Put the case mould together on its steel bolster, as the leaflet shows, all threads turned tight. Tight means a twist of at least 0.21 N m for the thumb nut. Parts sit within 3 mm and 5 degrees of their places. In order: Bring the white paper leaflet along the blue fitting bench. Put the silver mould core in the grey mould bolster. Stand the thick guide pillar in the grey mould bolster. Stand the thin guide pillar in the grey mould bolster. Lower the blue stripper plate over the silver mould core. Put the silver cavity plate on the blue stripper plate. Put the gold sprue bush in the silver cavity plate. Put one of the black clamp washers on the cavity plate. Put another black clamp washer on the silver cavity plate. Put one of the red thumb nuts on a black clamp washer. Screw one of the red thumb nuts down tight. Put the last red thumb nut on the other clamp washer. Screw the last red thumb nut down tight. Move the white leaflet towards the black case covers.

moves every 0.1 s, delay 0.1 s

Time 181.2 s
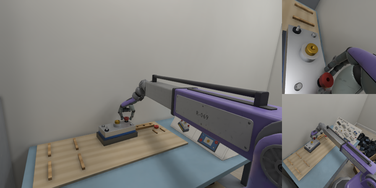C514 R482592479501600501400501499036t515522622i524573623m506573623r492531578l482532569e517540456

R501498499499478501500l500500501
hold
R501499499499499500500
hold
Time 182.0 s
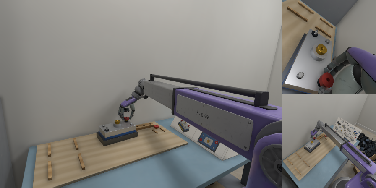C514 R482592479500600500404500471029t515525622i524569623m506569623r491531579l482532570e515540467

R501498499500504500500t500504500m501499499
R501498500500503500500t500504499m500496499r500500499
R502499499500504500500t501513496i499492498m499493497r500499496l501500498
R501499499500508500500t502520493i498489497m499488496l501499496
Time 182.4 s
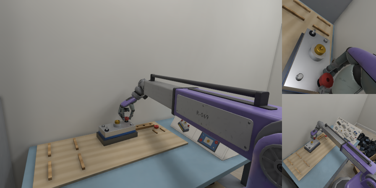C514 R482592479500600500403500476026t515527622i524566623m506568623r491531578l482532570e516540466

R501499500500515500500t502517494m500490496r500499496l502499496
R501498500500531500500t503518494i498489498m500489496r500499496l502499496
R501498499501547500500r500499496l501500496
R501499499501555500500t502520493i498488497m499489496r500499496l501499496
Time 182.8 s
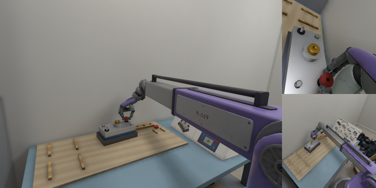C514 R482592479500600499400500509023t516528622i524565623m506567623r492530574l484531565e517540459

R502499499501557500500t502521493i498488497m499488496r500499496l501499496
R502499499501557500500r500499496l501500496
R502499499501557500500r500499496
R501499499501557500500i498487497r500499496
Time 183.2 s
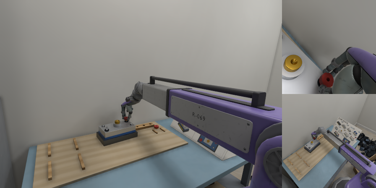C514 R482592479500600499439501579023t515528622i524565623m506567623r492529569l484530559e513540439

R501499499501556499500r500500496l500500498
R501499499501557499500
R501499499500557499500
R501499499500558499500r500500497
